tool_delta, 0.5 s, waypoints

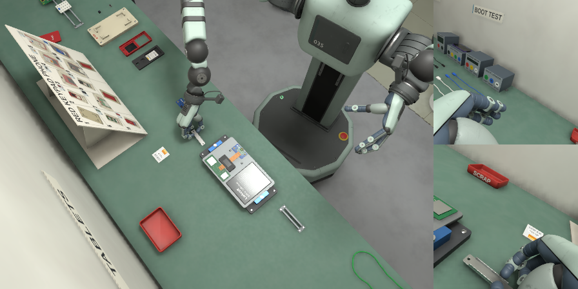R -95 1067 493, 25 92 -31, -76 -1 -65, 3, tips 17 27 91, 16 48 92, 5 38 53, -9 36 46. L 299 753 360, -87 48 -7, -14 -11 98, 81, tips 13 10 103, 18 -89 104, 3 -89 105, -11 -90 102. Base. Camera 1911, -2 92 39, 100 2 0

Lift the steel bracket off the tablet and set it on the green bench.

R495499509500500500497t499503498i500497498m500500502r500499503 L500501500 B500500500
